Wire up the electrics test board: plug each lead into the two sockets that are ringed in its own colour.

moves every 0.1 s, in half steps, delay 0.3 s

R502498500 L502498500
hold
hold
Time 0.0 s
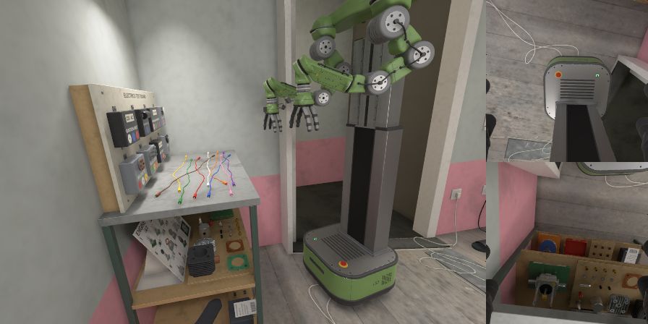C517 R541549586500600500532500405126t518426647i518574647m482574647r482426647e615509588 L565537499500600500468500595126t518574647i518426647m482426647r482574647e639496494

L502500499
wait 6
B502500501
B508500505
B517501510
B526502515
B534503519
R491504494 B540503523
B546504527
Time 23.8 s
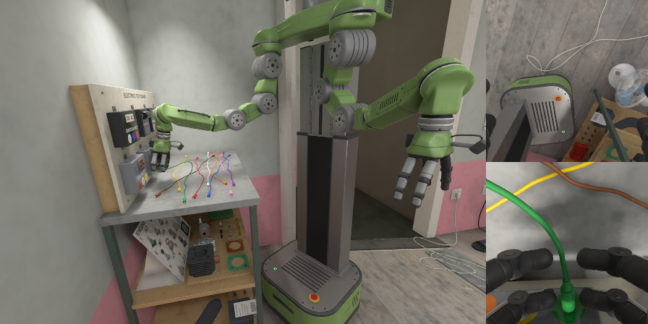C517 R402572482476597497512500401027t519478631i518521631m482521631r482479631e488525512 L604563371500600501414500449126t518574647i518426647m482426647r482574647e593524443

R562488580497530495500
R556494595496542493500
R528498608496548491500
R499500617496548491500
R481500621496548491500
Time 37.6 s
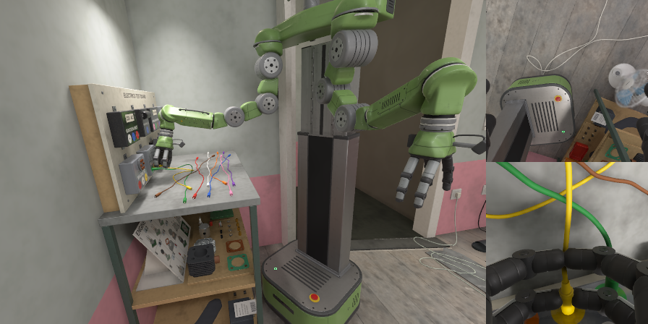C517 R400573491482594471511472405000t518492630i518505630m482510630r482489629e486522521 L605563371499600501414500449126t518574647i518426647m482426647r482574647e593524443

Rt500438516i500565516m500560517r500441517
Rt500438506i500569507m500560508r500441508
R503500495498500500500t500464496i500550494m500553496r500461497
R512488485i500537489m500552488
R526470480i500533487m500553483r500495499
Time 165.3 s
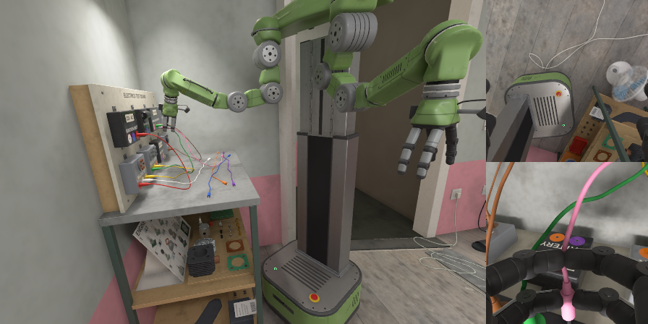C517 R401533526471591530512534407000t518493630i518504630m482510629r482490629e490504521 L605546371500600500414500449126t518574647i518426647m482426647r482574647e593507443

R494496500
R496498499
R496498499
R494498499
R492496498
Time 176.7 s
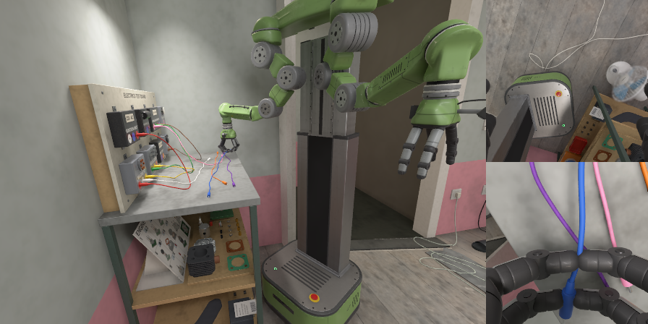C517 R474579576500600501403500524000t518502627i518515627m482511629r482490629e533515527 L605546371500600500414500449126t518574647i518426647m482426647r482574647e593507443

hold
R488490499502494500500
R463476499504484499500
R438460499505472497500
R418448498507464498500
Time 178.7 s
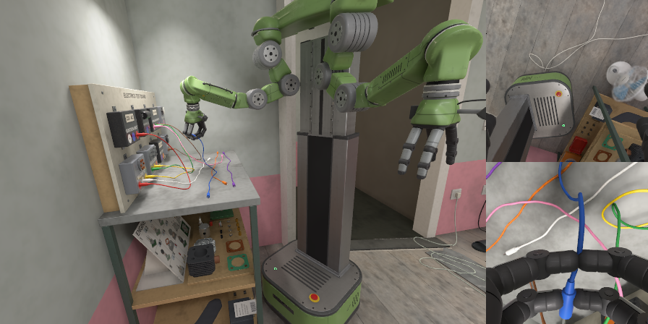C517 R438544516492597525443516419000t518502627i518515627m482511629r482490629e514503523 L605546371500600500414500449126t518574647i518426647m482426647r482574647e593507443

R481448398509456496500
R481448398507456498500
R481448398507456498500
R481448398507456498500
R479448398507456498500
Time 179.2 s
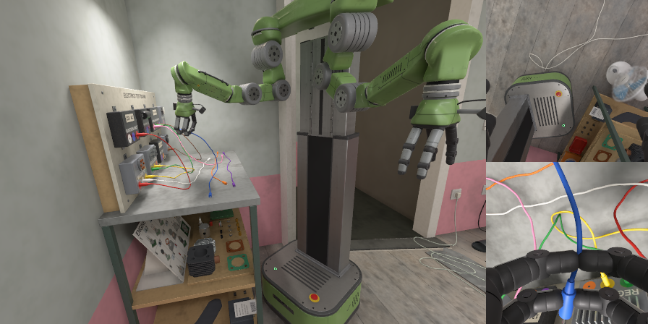C517 R433532486483595528482525405000t518503627i518515627m482511629r482490629e504495510 L604546371500600500414500449126t518574647i518426647m482426647r482574647e593507443

R473470404509458498500
R464508414506460500500e467492444
R458536431504468499500
R458548448502480500500i500479487
R462544463500490502500
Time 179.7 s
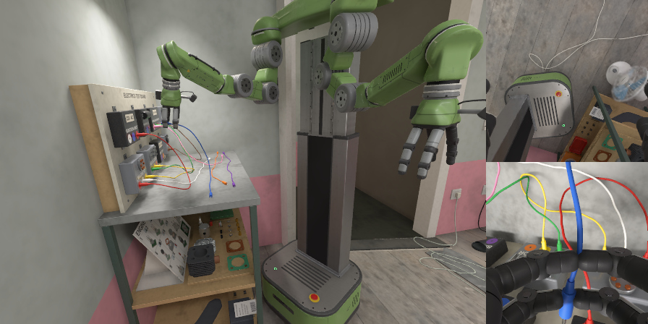C517 R425524459475593528521533408000t518503627i518515627m482511629r482490629e494488493 L605546371500600500414500449126t518574647i518426647m482426647r482574647e593507443

R464534478t500513489
R473518491
R488508499498500501500
hold
hold
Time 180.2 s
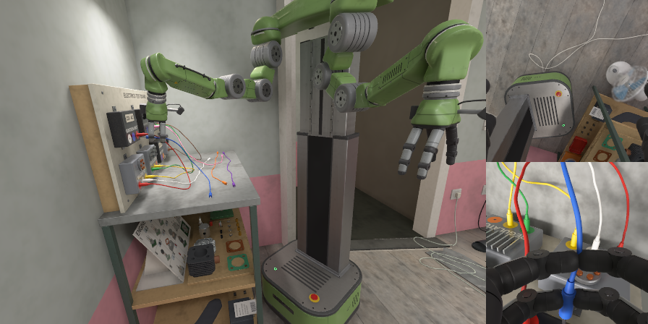C517 R415533449473592527530535411000t518503627i518515627m482511629r482490629e487489485 L605546371500600501414500449126t518574647i518426647m482426647r482574647e593507443

hold
hold
hold
R499500504
hold
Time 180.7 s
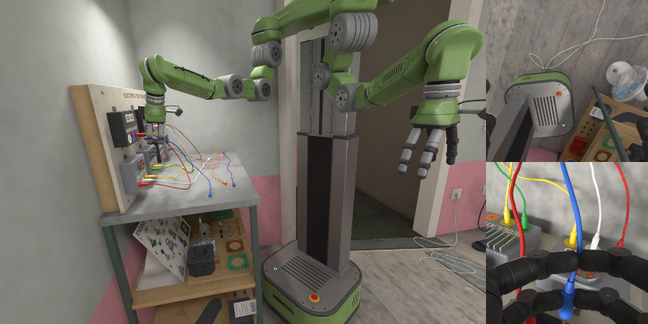C517 R415533449472592526530534411000t518503627i518515627m482511629r482490629e487489486 L605546371500600501414500449126t518574647i518426647m482426647r482574647e593507443

R501498504
hold
hold
R492494500
R482488497498500501500
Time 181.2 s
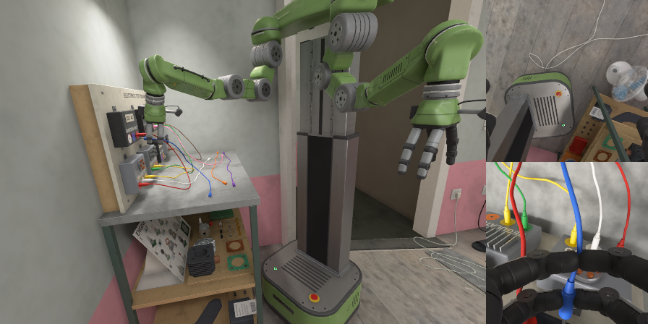C517 R415534449472592526530534411000t518503627i518515627m482511629r482490629e487490486 L605546371500600501414500449126t518574647i518426647m482426647r482574647e593507443

R482490497
R486494498
R490496499
R494496500
R495500503
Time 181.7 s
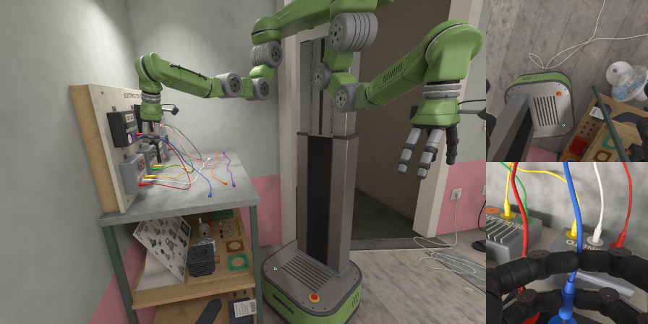C517 R411532448472593525529534411000t518503627i518515627m482511629r482490629e484487485 L605546371500600501414500449126t518574647i518426647m482426647r482574647e593507443

R493498502
R494496500
R494496500
R490494499
R488492497t501513489m500471479
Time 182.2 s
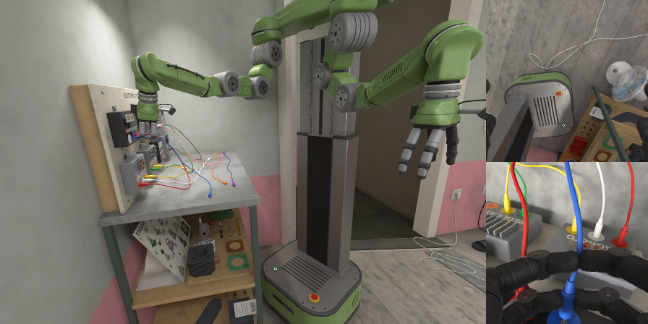C517 R409532448472592526530534411000t518503627i518515627m482511629r482490629e483486484 L605546371500600501414500449126t518574647i518426647m482426647r482574647e593507443

R484488496
R483486496
R483488496r500528479
R481490495i500478486r500528478
R478488496
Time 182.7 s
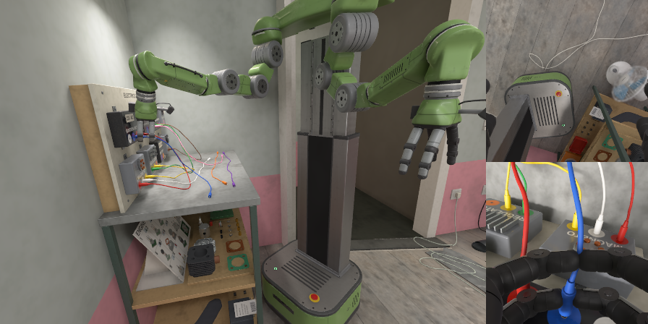C517 R408530447472592526530534411000t519503627i518515628m482511630r482490630e481484483 L605546371500600501414500449126t518574647i518426647m482426647r482574647e593507443

R480490497r500529477
hold
hold
Rt500514489
hold
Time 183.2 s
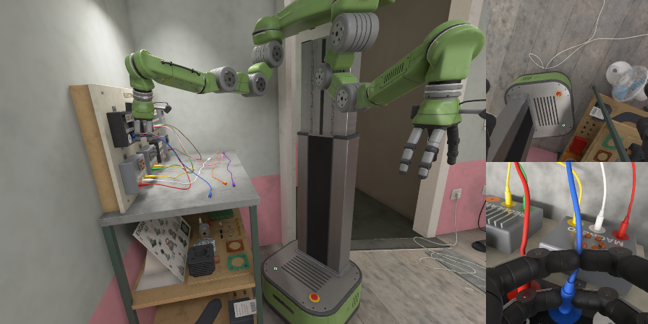C517 R406530446472592526530534411000t519503627i518515628m482510630r482489631e479483482 L606546372499600500414500449126t518574647i518426647m482426647r482574647e593507443

Rm500472479
R492494500t500505494i500483491m500479486r500521484
R501498502t500489501i500495498m500496496r500505495
R503500503t499478503i500504502m500509500r500492499
Rt499478503i500508503m500511500r500490499
Rt500485502i500510503m500511501r500490500
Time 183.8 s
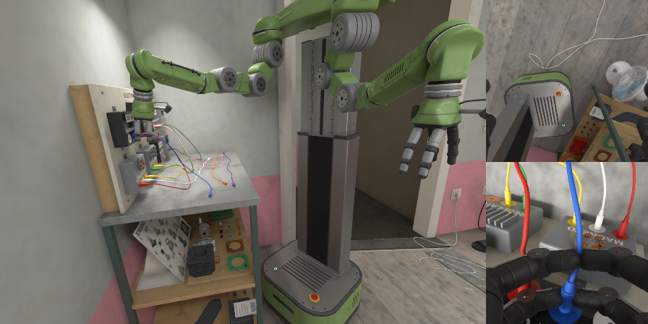C517 R407530446472592525530534411000t519501627i518514628m482510630r482489631e480484482 L605546371500600501414500449126t518574647i518426647m482426647r482574647e593507443

R505494503t500495501i500504502m500505501r500495501
R518484501t500500501i500501501m500501501r500499501
R531472500t500502500i500499500
R549462500500496498500m500499500
R567452503501488496500
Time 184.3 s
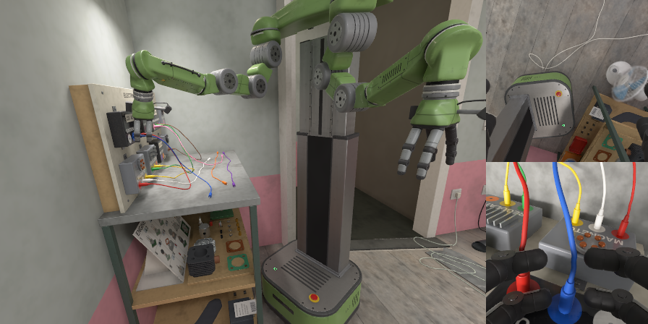C517 R408529446472593525529533410027t518478631i518521631m482522631r482479631e481484483 L604546371500600501414500449126t518574647i518426647m482426647r482574647e593507443

R585446507501474490500
R598450511500462485500
R601490509500454484500
R596536506501450482500
R586570501499450481500
